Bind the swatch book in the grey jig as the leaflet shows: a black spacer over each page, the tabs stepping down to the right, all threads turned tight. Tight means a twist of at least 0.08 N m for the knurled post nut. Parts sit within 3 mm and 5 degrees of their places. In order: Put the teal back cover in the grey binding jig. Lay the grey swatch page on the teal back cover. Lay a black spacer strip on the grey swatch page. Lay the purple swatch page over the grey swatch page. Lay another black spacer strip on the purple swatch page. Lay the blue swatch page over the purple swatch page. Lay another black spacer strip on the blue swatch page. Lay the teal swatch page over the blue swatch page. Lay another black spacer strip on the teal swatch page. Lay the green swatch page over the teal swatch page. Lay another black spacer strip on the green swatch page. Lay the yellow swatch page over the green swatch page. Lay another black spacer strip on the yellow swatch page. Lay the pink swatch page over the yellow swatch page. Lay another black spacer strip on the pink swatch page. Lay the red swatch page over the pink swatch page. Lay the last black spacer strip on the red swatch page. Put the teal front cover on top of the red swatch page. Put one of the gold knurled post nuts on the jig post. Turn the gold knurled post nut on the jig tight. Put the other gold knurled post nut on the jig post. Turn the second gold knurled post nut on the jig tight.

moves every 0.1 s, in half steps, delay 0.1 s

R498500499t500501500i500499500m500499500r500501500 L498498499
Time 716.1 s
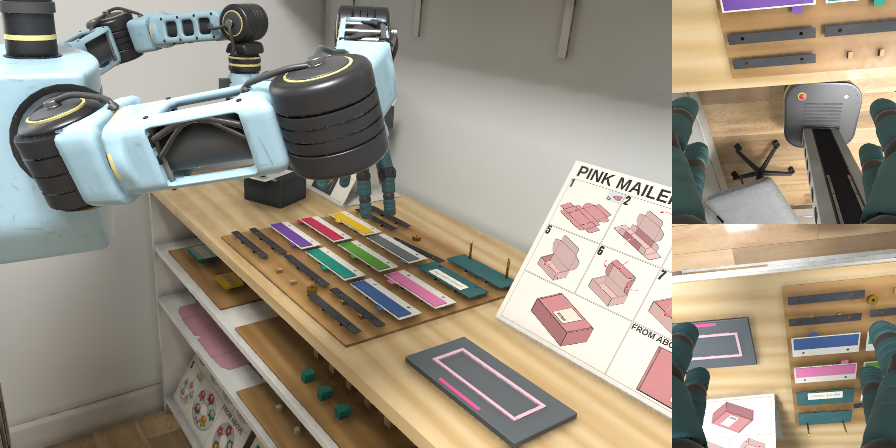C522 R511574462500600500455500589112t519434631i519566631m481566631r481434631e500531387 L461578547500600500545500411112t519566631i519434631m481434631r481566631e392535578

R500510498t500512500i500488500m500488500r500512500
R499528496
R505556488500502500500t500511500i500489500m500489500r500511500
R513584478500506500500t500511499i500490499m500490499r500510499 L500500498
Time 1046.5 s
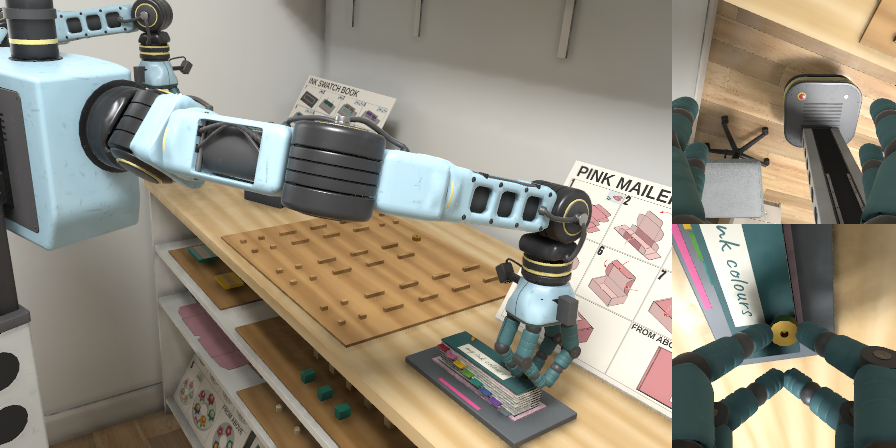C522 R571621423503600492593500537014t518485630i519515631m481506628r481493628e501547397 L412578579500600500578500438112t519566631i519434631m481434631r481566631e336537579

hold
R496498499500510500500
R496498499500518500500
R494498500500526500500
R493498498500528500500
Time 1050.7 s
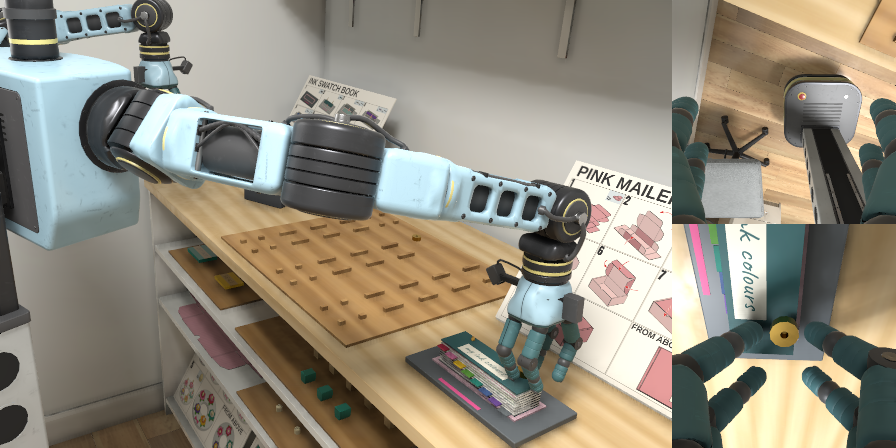C522 R572621424505600493581500559027t519478631i519522631m481521631r481479631e501546397 L412578579500600500578500438112t519566631i519434631m481434631r481566631e336537579

hold
hold
hold
Rt500504500i500495500m500496500r500505500
hold
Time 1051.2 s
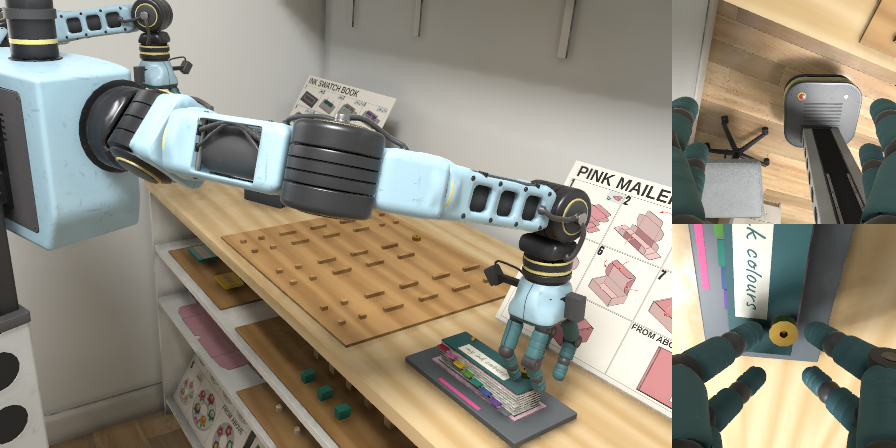C522 R572621424505600493578500562027t519479631i519522631m481521631r481478631e501546397 L412578579500600500578500438112t519566631i519434631m481434631r481566631e336537579

R498498499500500500500t500505500i500495500m500496500r500505500
Rt500505500i500495500m500496500r500505500
Rm500496500
Rt500502499i500495498m500496499r500504498
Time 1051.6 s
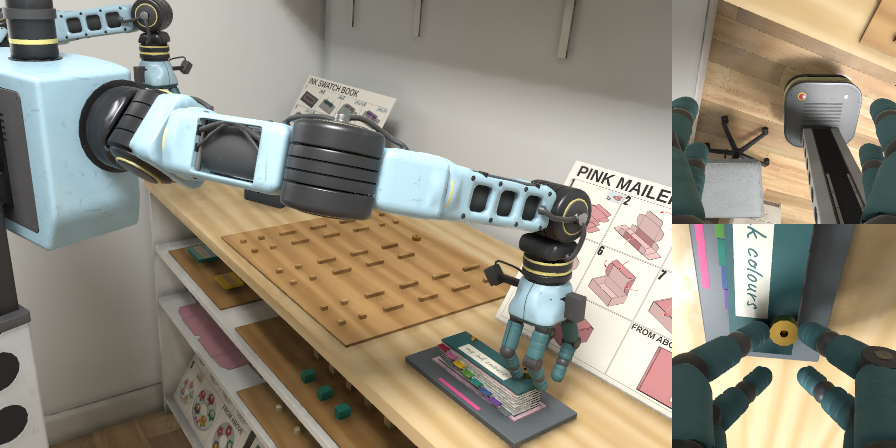C522 R572621424505600493578500562017t519483631i519517631m481517631r481484631e501546397 L412578579500600500578500438112t519566631i519434631m481434631r481566631e336537579

Rt500505498i500490496m500492497r500509497
Rt500508496i500485493m500488494r500512494
Ri500486495m500490496
Rt500509497i500485495m500492497r500508497
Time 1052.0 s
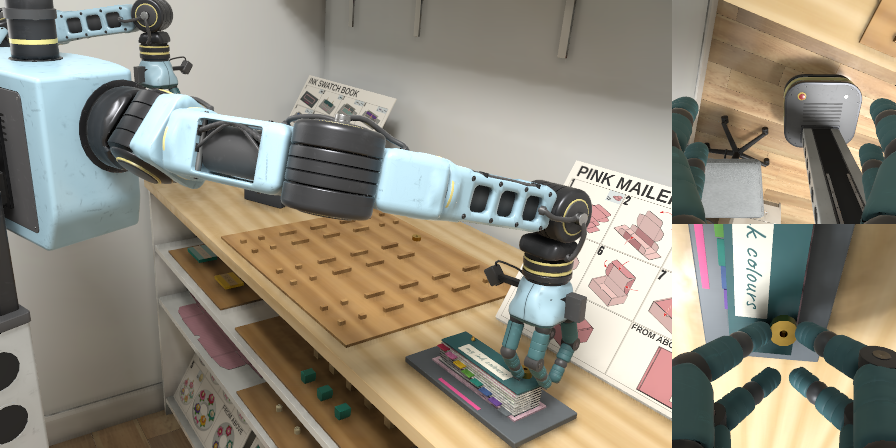C522 R572621424505600493578500562014t519485631i519515631m481509628r481492628e501546397 L412578579500600500578500438112t519566631i519434631m481434631r481566631e336537579

Rr500505498
Rm500495498
R498498499500502500500i500485494
R496498499500516500500
R493498498500530500500
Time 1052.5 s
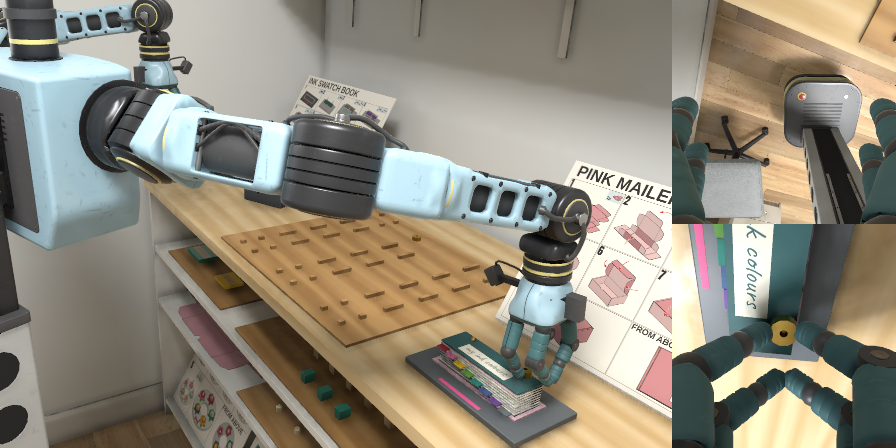C522 R572621424505600493579500562014t519485630i519515631m481507628r481494627e501546397 L412578579500600500578500438112t519566631i519434631m481434631r481566631e336537579

R493498496500542500500
R491498496500546500500e501508498
R491498496500548500500
R491498496500548500500
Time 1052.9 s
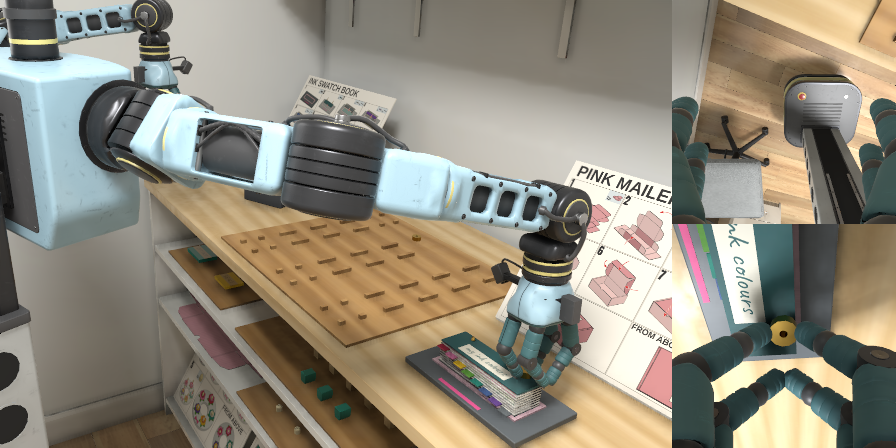C522 R571621423504600493590500544014t518485631i519515631m481507628r481494627e501546397 L412578579500600500578500438112t519566631i519434631m481434631r481566631e336537579

R493498496500536500500
hold
hold
hold
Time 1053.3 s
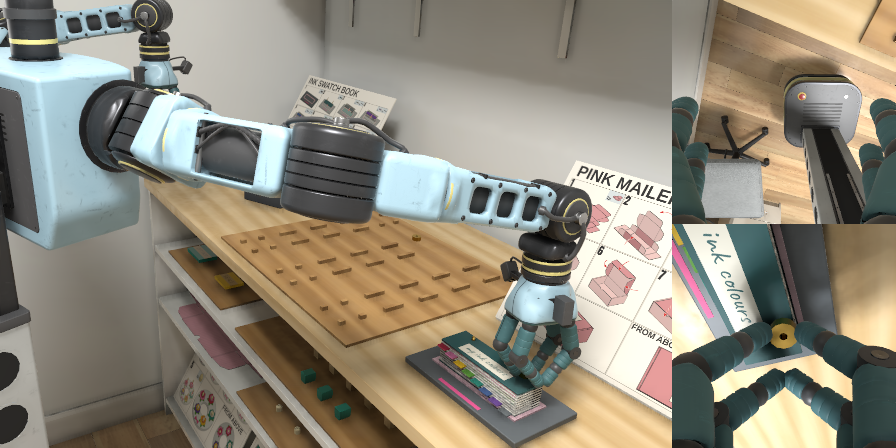C522 R570621423502600492596500528014t519485631i519515631m481507628r481494627e501547397 L412578579500600500578500438112t519566631i519434631m481434631r481566631e336537579

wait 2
Rt500505498i500492497m500498499r500503499
R497498497t499500500i500499500m500499500r500499500
R497496497t500498500i500502500m500502500r500498500
R498490499t500496500i500504500m500504500r500496500
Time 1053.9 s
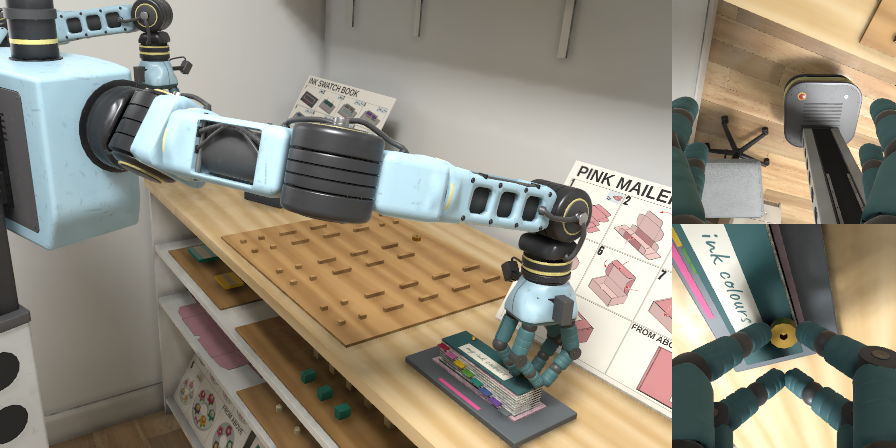C522 R570620423502600492596500526016t518484631i519516631m481507628r481493628e501547397 L412578579500600500578500438112t519566631i519434631m481434631r481566631e336537579

R498476499t501494500i500505499m500509501r500492501
R497458505t500495500i500505499m500510502r500490502
R492436525t500498500i500503500m500509503r500490503
R488420551500502500500m500507502r500492502
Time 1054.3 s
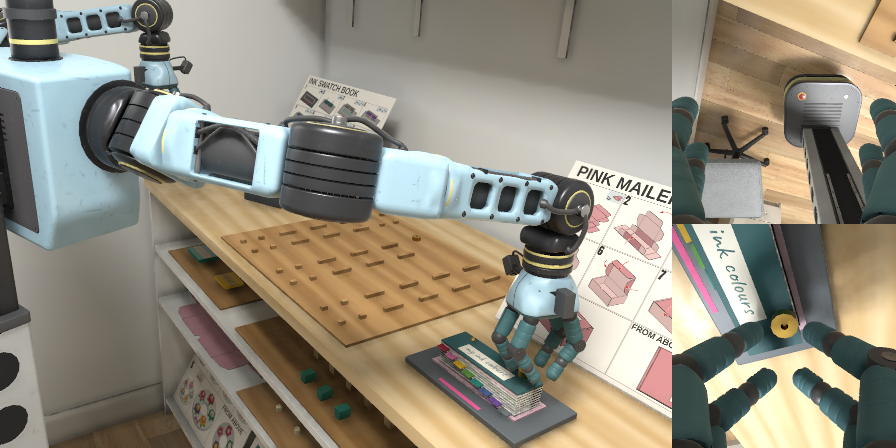C522 R570617423502600492596500526027t519478631i519521631m481516629r481485629e500547397 L412578579500600500578500438112t519566631i519434631m481434631r481566631e336537579

R482422583500504500500
R477434609502506501500m500503501r500497501
R473452629502508501500
R471468637504510501500
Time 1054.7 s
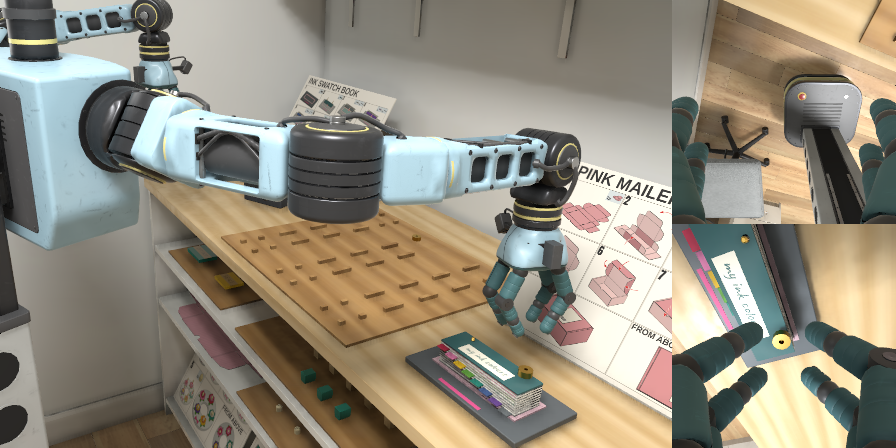C522 R568606436502600493597500524027t519478631i519522631m481521631r481479631e502547398 L412578579500600500578500438112t519566631i519434631m481434631r481566631e336537579

R471482642504510501500
R471490642504510501500
R470496640504508501500
R474498631504508499500
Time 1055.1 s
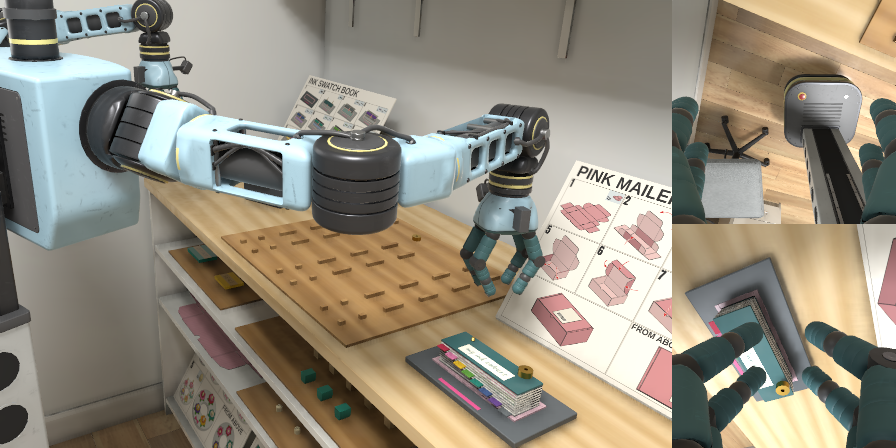C522 R564603457501600494598500519027t519478631i519522631m481521631r481479631e507552406 L412578579500600500578500438112t519566631i519434631m481434631r481566631e336537579

R476498607
R481498579
R487496547502502500500
R491498523
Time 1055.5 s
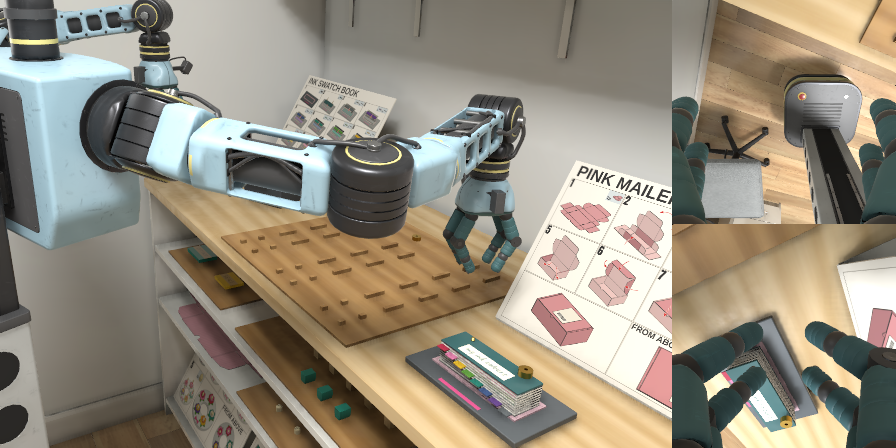C522 R561603474501600495599500516027t519478631i519522631m481521631r481479631e512557417 L412578579500600500578500438112t519566631i519434631m481434631r481566631e336537579

hold
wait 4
R500500498
hold
hold
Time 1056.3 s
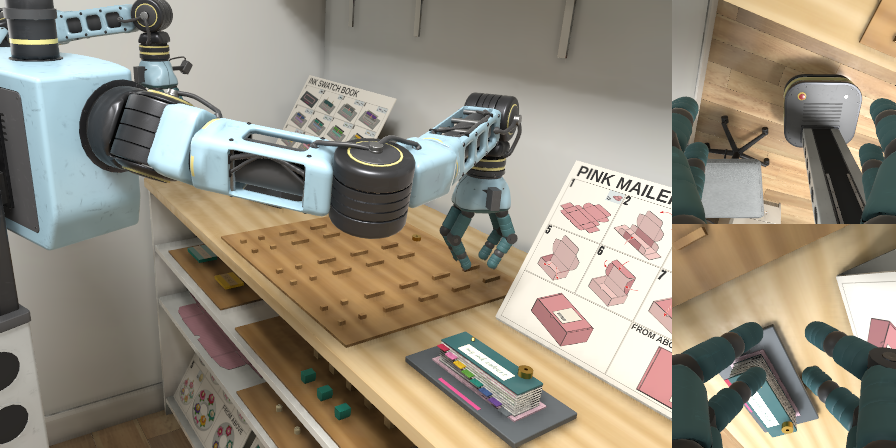C522 R560603476501600496599500516027t519478631i519522631m481521631r481479631e512557419 L412578579500600500578500438112t519566631i519434631m481434631r481566631e336537579

hold
B501501501
B507505509
B518514524
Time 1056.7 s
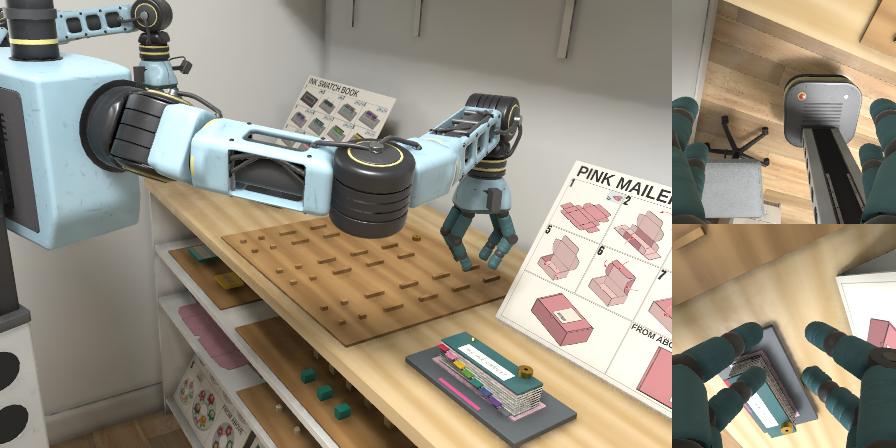C522 R561603476501600496599500516027t519478631i519522631m481521631r481479631e512558419 L411578579500600500578500438112t519566631i519434631m481434631r481566631e336537579

B530524541
B539532553
B544536558
B543535557
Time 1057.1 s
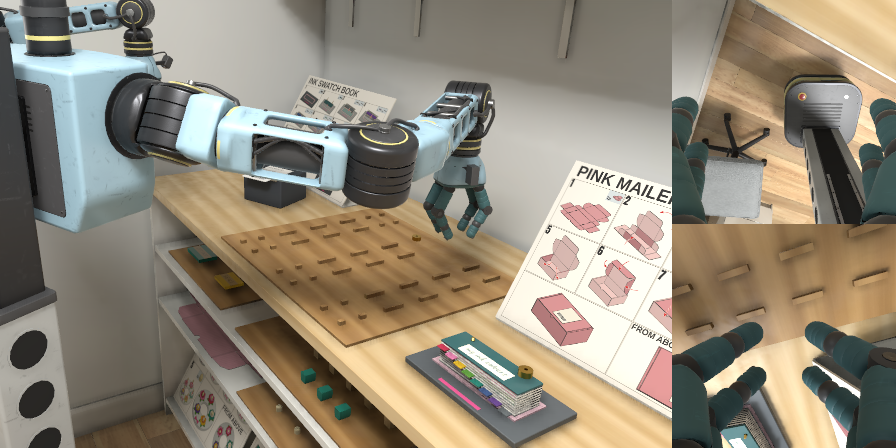C522 R557603514501600496596500528027t519478631i519522631m481521631r481479631e516558446 L396578598500600500585500448112t519566631i519434631m481434631r481566631e324537586

B537530550
B527522537
B514512520
hold
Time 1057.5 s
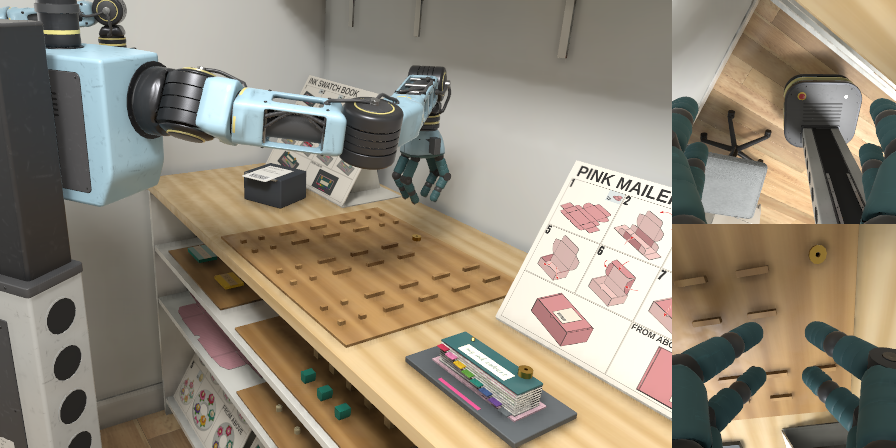C522 R548603555502600496591500541027t519478631i519522631m481521631r481479631e516557484 L378578617500600499591499460112t519566631i519434631m481434631r481566631e306537596

hold
hold
hold
hold
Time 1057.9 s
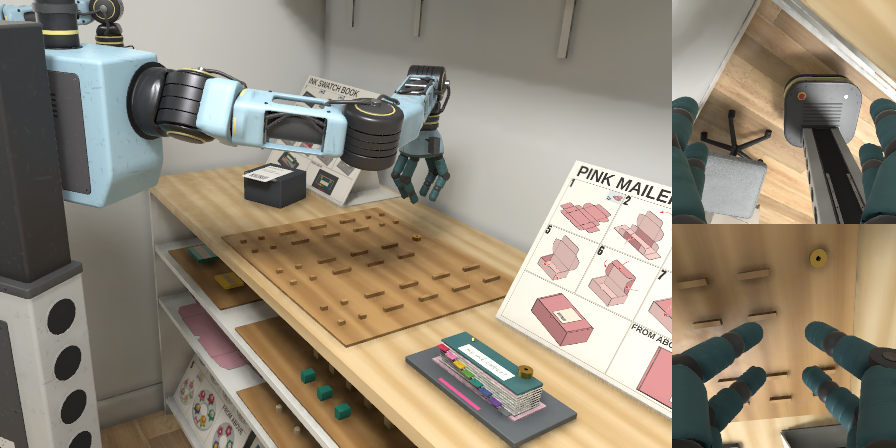C522 R548603553502600497591500541027t519478631i519522631m481521631r481479631e516557486 L378577615500600500592500460112t519566631i519434631m481434631r481566631e305537596

hold
hold
hold
hold
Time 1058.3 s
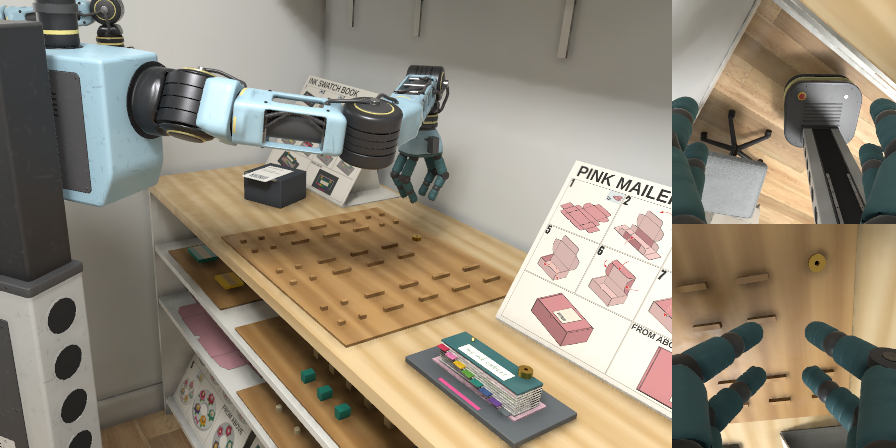C522 R548603555502600496591500541027t519478631i519522631m481521631r481479631e516557487 L378578616500600500592500460112t519566631i519434631m481434631r481566631e305537596

hold
hold
hold
hold
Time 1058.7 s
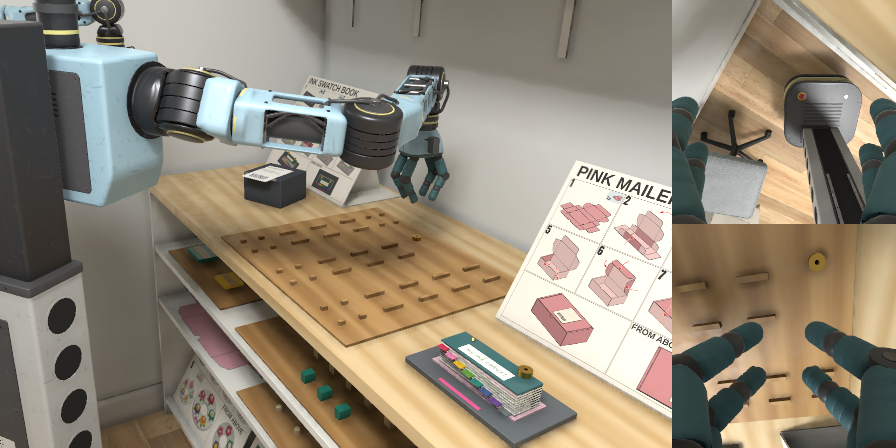C522 R548603555502600496591500541027t519478631i519522631m481521631r481479631e516558487 L378578616500600500592500460112t519566631i519434631m481434631r481566631e305537596

R498498500
R506498515
R512502532
R521524550
R526552559500502500500
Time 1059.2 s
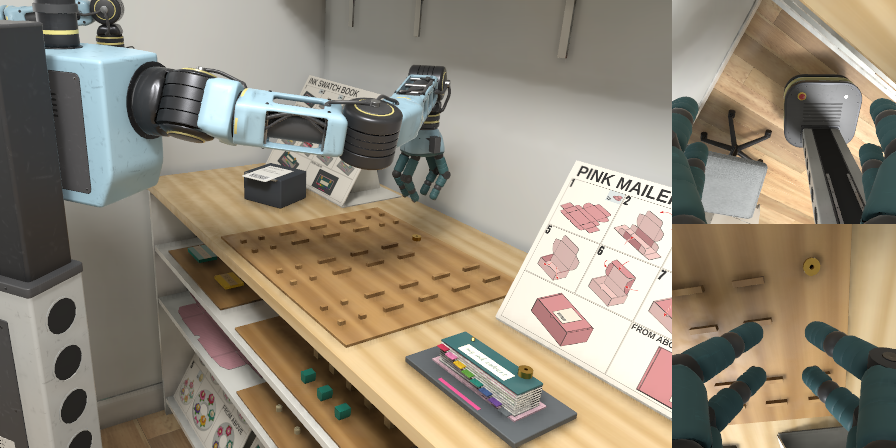C522 R549603557502600496591500541027t519478631i519522631m481521631r481479631e516558489 L378578616500600500592500460112t519566631i519434631m481434631r481566631e305537596

R521584550
R515602535502502500500
R507598519
R502578508
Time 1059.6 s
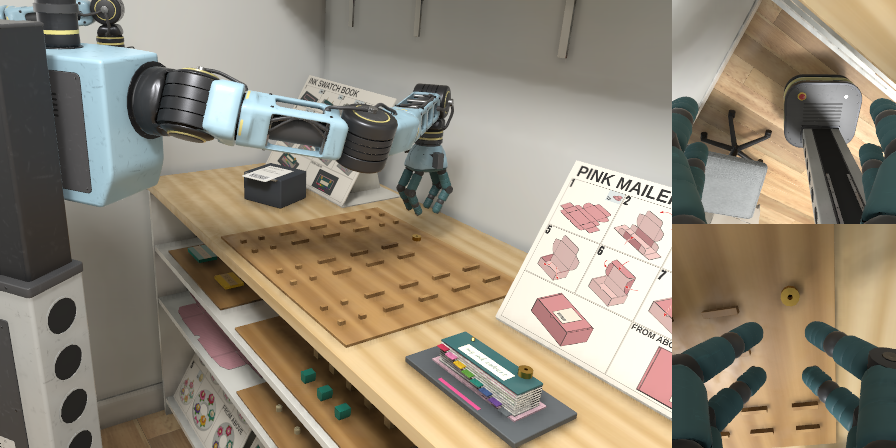C522 R553616565501600496592501540027t519478631i519522631m481521631r481479631e515563499 L378578616500600500592500460112t519566631i519434631m481434631r481566631e305537596

R500550500
hold
hold
hold
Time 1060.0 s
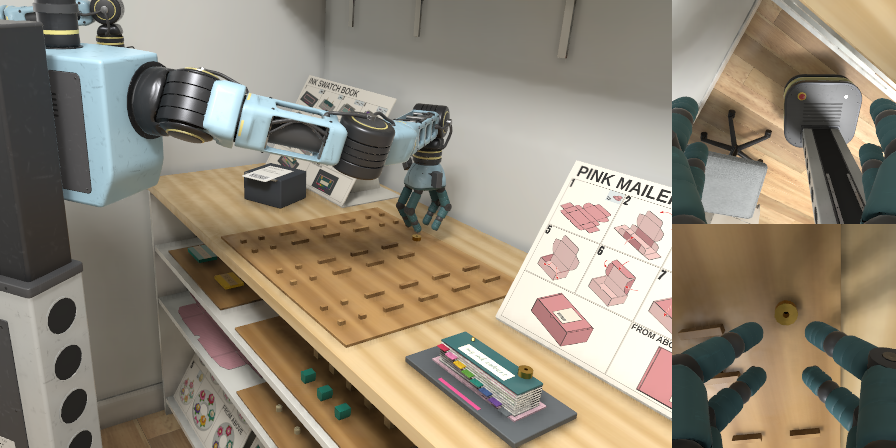C522 R553624566501600497592500540027t519478631i519522631m481521631r481479631e514566501 L378578616500600500592500460112t519566631i519434631m481434631r481566631e305537596

hold
hold
R498510499
R500522500
R500534500
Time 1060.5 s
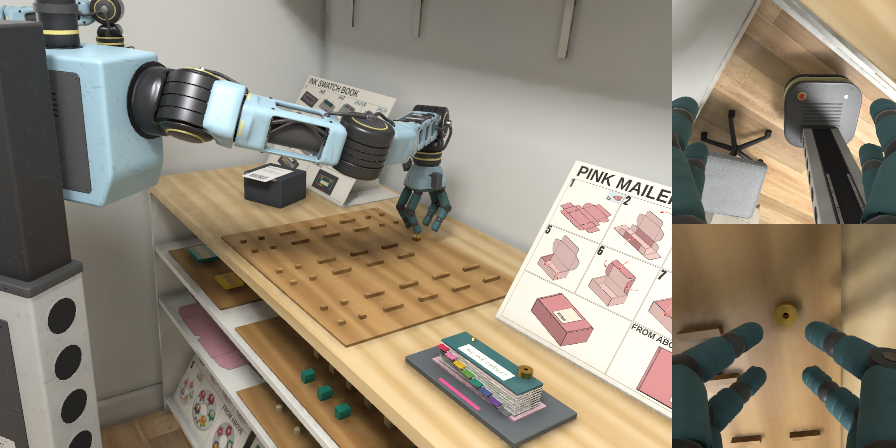C522 R553625566501600497592500540027t519478631i519522631m481521631r481479631e514566501 L378578616500600500592500460112t519566631i519434631m481434631r481566631e305537596

R500540500
R500536498
R500528498
hold
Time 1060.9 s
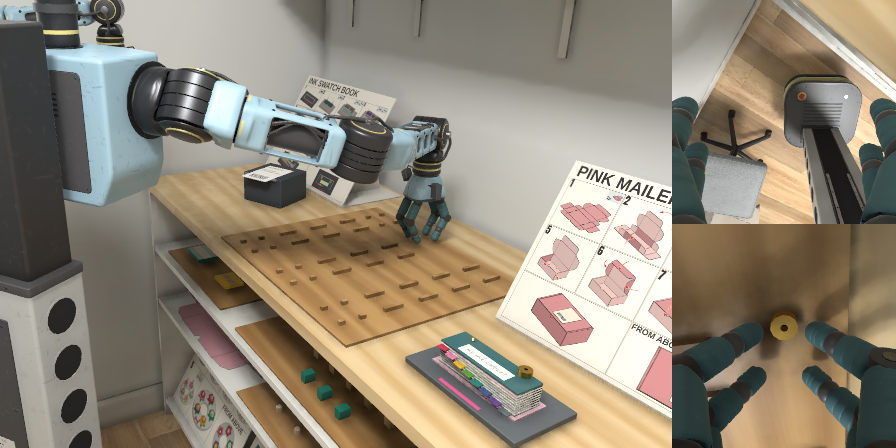C522 R554630566501600497592500540027t519478631i519522631m481521631r481479631e513568502 L378578616500600500592500460112t519566631i519434631m481434631r481566631e305537596

hold
R498502499
hold
hold
Rt500504500i500495500m500495500r500505500
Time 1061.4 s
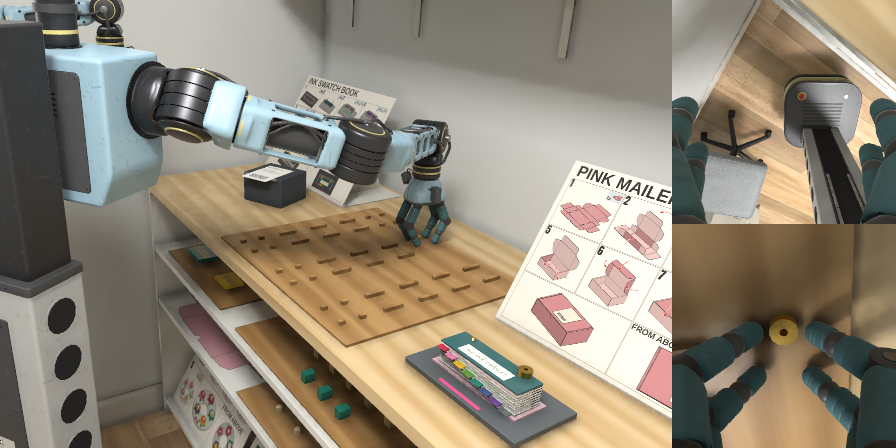C522 R554632566502600497592500540027t519478631i519522631m481521631r481479631e513569502 L378578616500600500592500460112t519566631i519434631m481434631r481566631e305537596

hold
Rt500504500m500495500r500505500
Rt500504500i500495500m500497500r500503500
Rt500502500i500497499m500497499r500503499
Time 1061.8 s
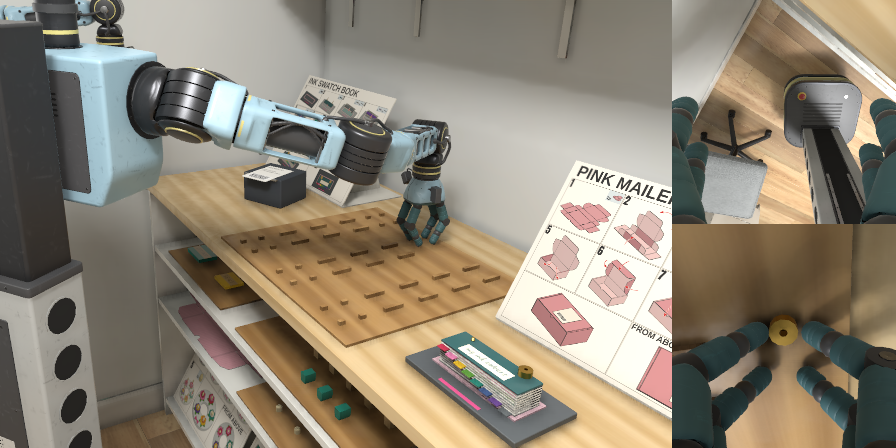C522 R554632566502600498592499540021t519482631i519519631m481517631r481483631e513569502 L378578616500600500592500460112t519566631i519434631m481434631r481566631e305537596

Rt500503499i500494498m500494498r500505498
Rt500503499r500505498
Ri500495499
hold
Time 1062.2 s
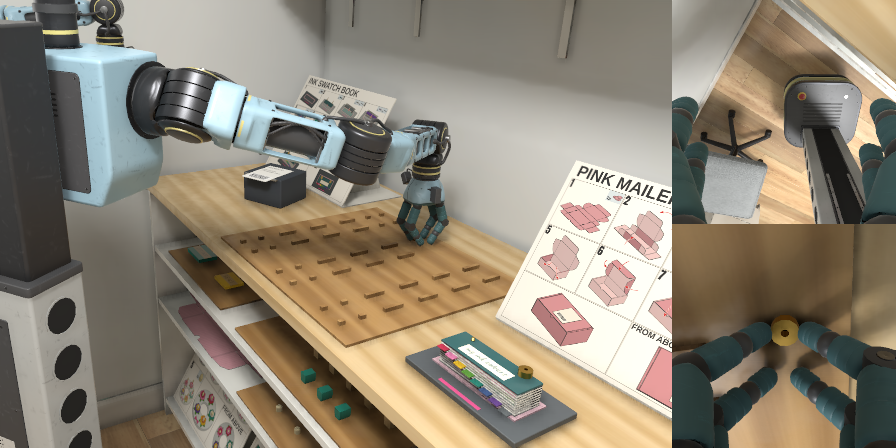C522 R554632566501600497592500540016t519485630i519517630m481512630r481488630e513569502 L378578616500600500592500460112t519566631i519434631m481434631r481566631e305537596

hold
R500490498r500501500
R500474498
R500444492
R499412482
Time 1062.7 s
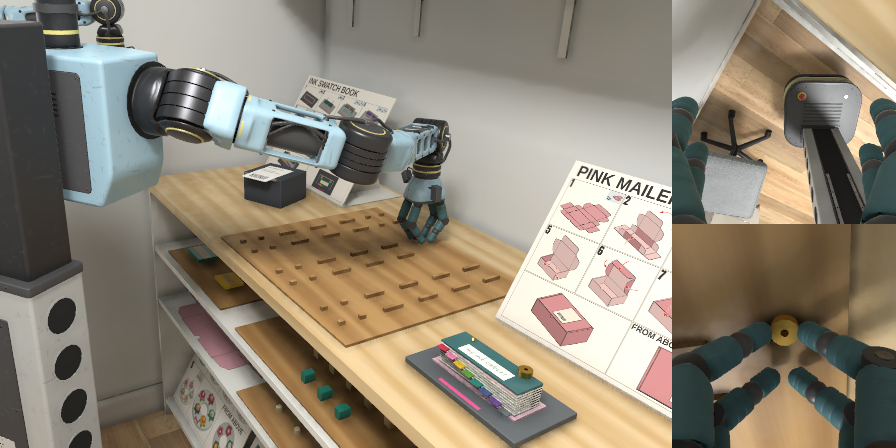C522 R554630566501600497592500540016t519485631i519517631m481511629r481489629e513569502 L378578616500600500592500460112t519566631i519434631m481434631r481566631e305537596

R498390461
R502382435500498500500
R504390410
R506406387498496500500
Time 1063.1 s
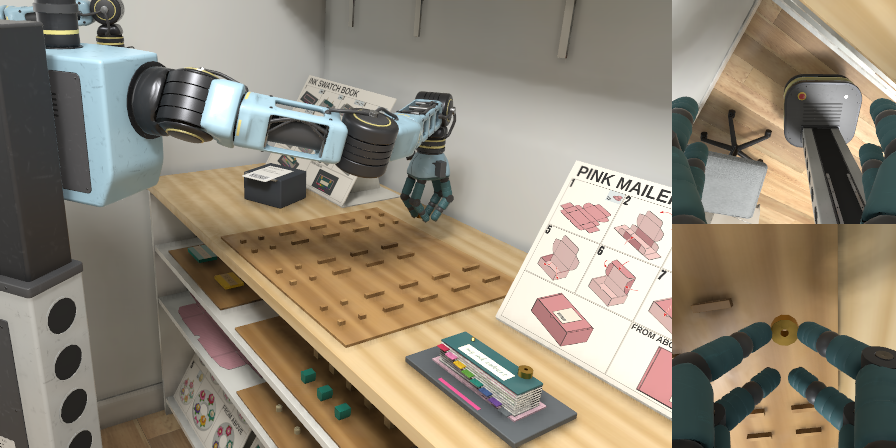C522 R554617561502600497592499540016t519485631i519517631m481511629r481490629e515564496 L378578616500600500592500460112t519566631i519434631m481434631r481566631e305537596

R508430370499496502500
R507454358499494502500
R507472352
R506486348498494500500
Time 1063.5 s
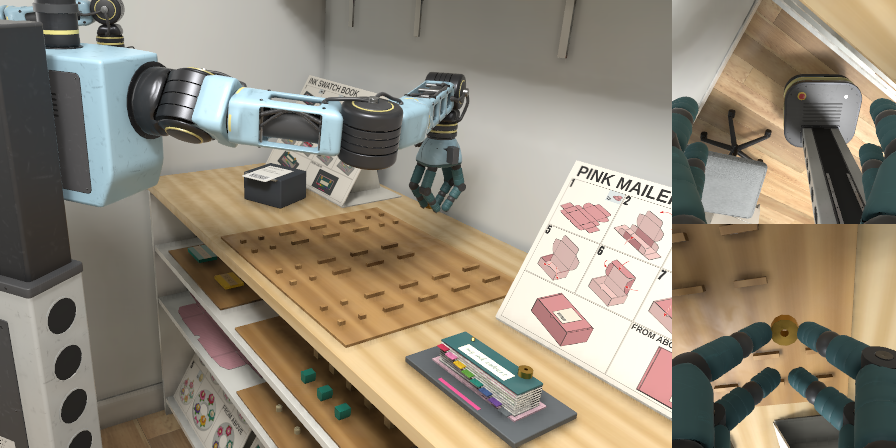C522 R556604541502600497591499542016t519485631i519517631m481511629r481490629e515556479 L378578616500600500592500460112t519566631i519434631m481434631r481566631e305537596

R508492345e457424391
R508496345500496500500e449430399
R505498344500496502500
R505498344500496502500
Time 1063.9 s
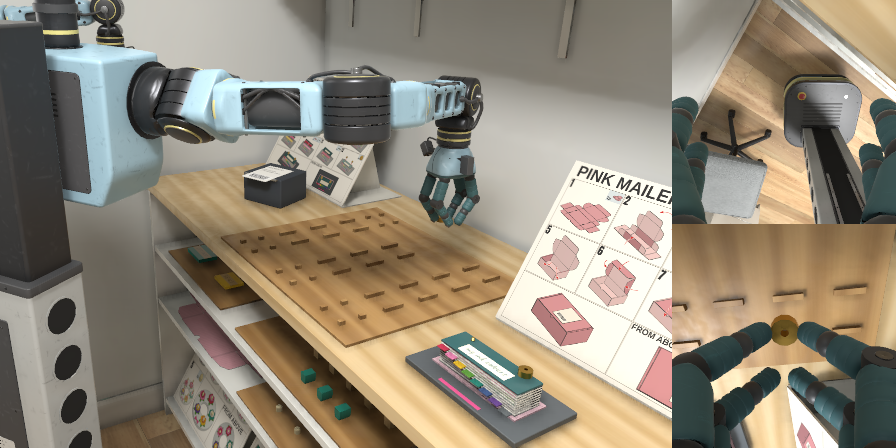C522 R557603517502600497589499545016t519485631i519517631m481511629r481490629e509543461 L378578616500600500592500460112t519566631i519434631m481434631r481566631e305537596

R505498344500494502500
R506498346
R506498346500494500500
R506498348
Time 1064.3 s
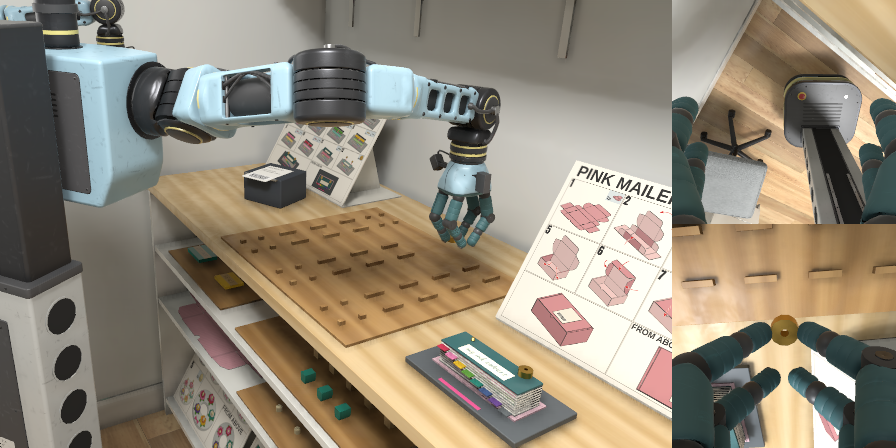C522 R558603494502600498588500547016t519485631i519517631m481511629r481490629e500535449 L378578616500600500592500460112t519566631i519434631m481434631r481566631e305537596

R504498346498496500500
R504498348498496500500
R504504348498496500500
R504514348
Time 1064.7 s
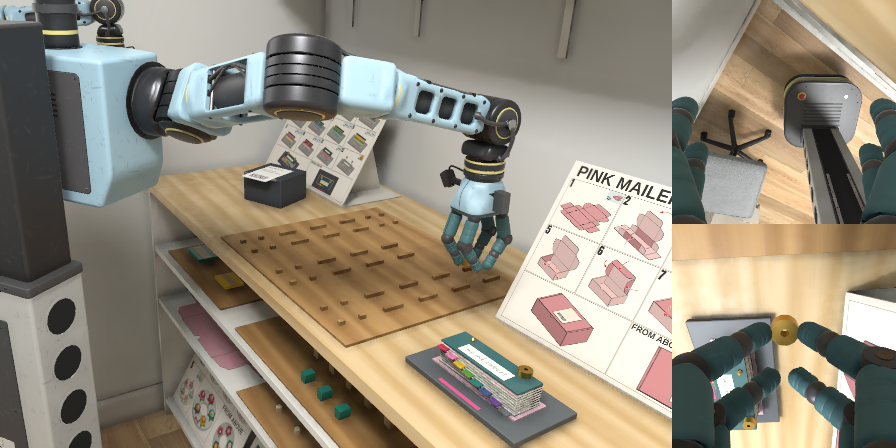C522 R560603470501600498587500549016t519485631i519517631m481511629r481490629e491531441 L378578616500600500592500460112t519566631i519434631m481434631r481566631e305537596

R504528354500496500500
R502546363
R502558388
R501564423498498499500
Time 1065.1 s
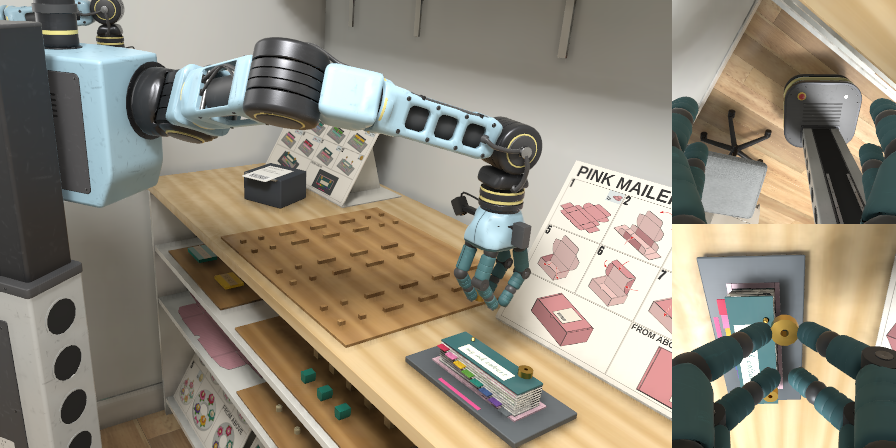C522 R561608448501600498586500551016t519485631i519517631m481511629r481490629e487533437 L378578616500600500592500460112t519566631i519434631m481434631r481566631e305537596

R500560459
R497546482
R498530492
hold
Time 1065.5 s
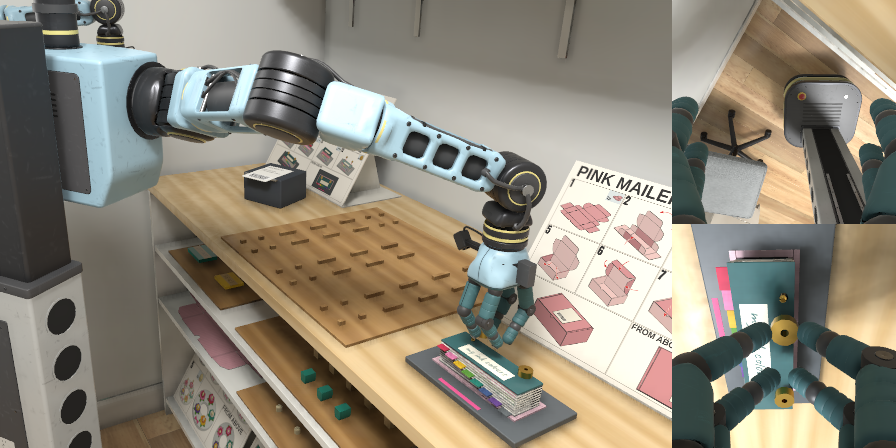C522 R561617441502600497586500552016t519485631i519517631m481511629r481490629e488536437 L378578616500600500592500460112t519566631i519434631m481434631r481566631e305537596

hold
hold
hold
R493498506
R489498513
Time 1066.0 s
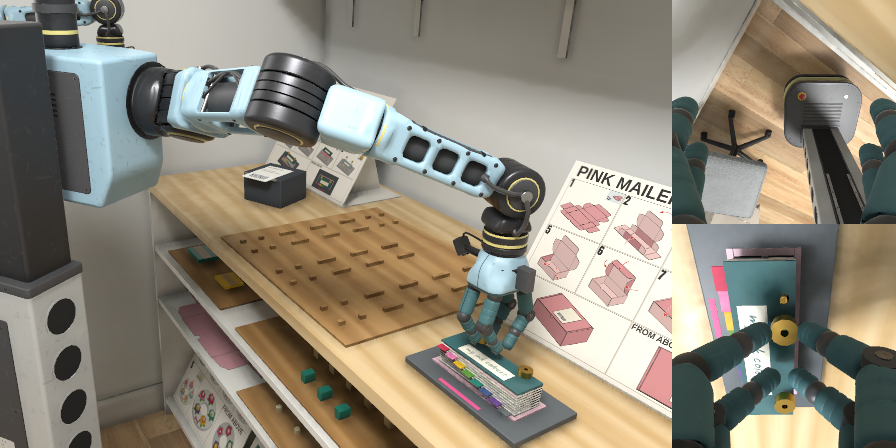C522 R561619441502600497586500552016t519485631i519517631m481511629r481490629e488537437 L378578616500600500592500460112t519566631i519434631m481434631r481566631e305537596

R486500518
R484500519
R488500516
R490500511
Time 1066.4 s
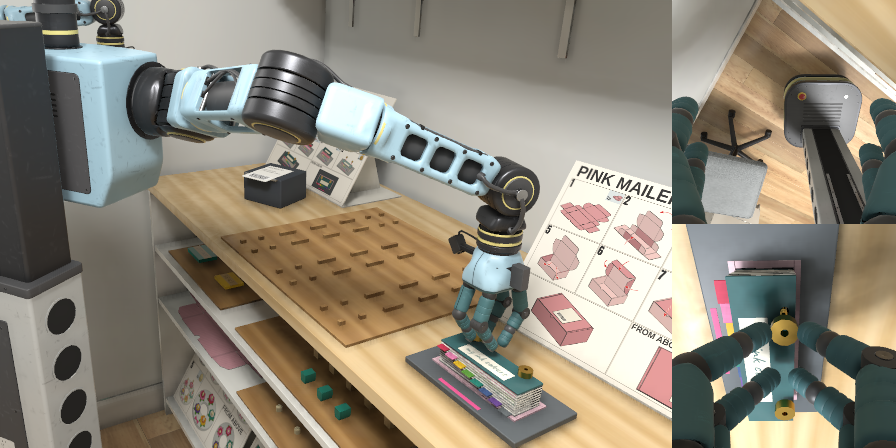C522 R559619443502600497586500552016t519485631i519517631m481511629r481490629e487536436 L378578616500600500592500460112t519566631i519434631m481434631r481566631e305537596

R493502506
hold
R496504499
R498504499
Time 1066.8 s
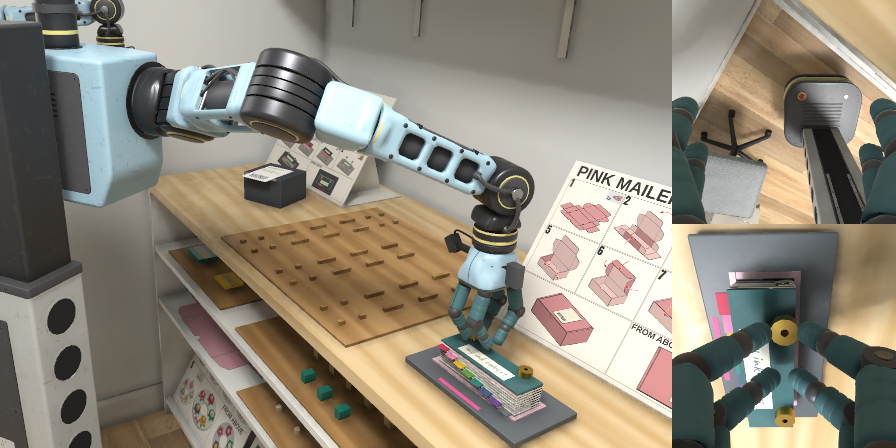C522 R559619444502600497586500552016t519485631i519517631m481511629r481490629e487536436 L378578616500600500592500460112t519566631i519434631m481434631r481566631e305537596

R498504499
hold
hold
hold
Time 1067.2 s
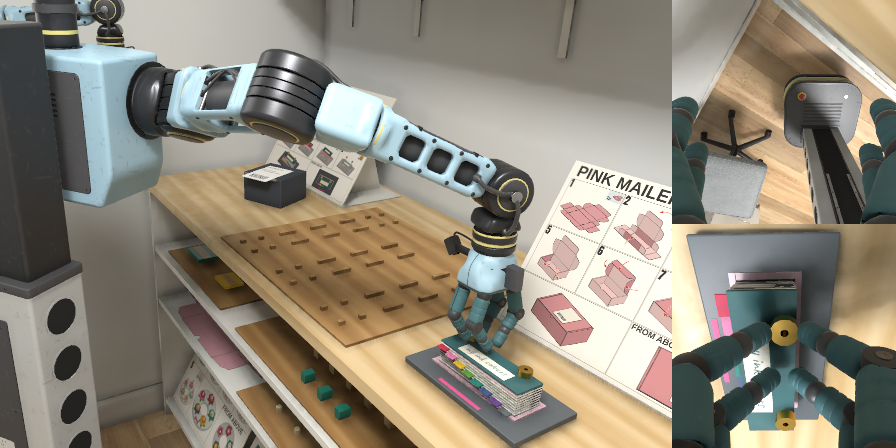C522 R558620444502600497586500552016t519485631i519517631m481511629r481490629e487536436 L378578616500600500592500460112t519566631i519434631m481434631r481566631e305537596

R491498498496544499500t500505498i500491497m500495498r500505498
R484498496491590496500t500508498i500488496m500491497r500508497
R479496497489626497500t500508497r500508497e500478506
R475496498493642498500i500488496e502478508
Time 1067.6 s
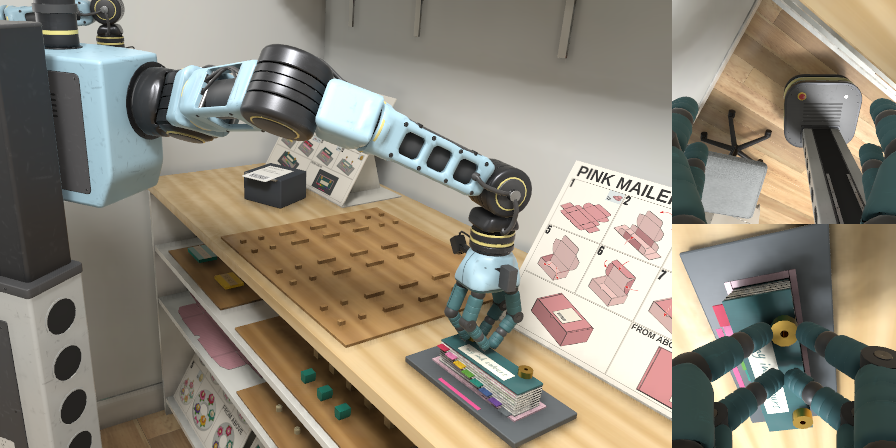C522 R557620444501600494596500529014t518485630i519516630m481507628r481493628e487535437 L378578616500600500592500460112t519566631i519434631m481434631r481566631e305537596

R476498502496648499500e504484509
R477500506498650500500
R478500510500652500500t500507498
R481498513500652500500
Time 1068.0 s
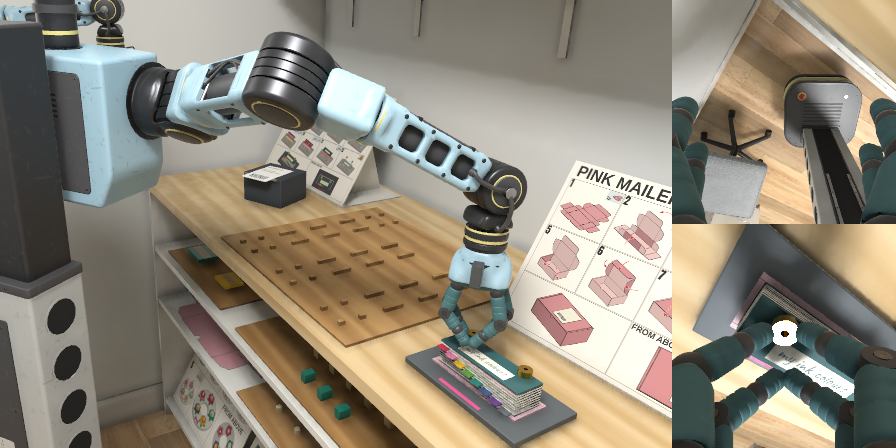C522 R554620445496600493588500453014t518486630i519516631m481506628r481494628e488532438 L378578616500600500592500460112t519566631i519434631m481434631r481566631e305537596

R484498517500652500500
R489498519500652500500
R493500520500650500500t500506498i500489496m500497499r500503499
R495500520500650500500i500490496m500498499
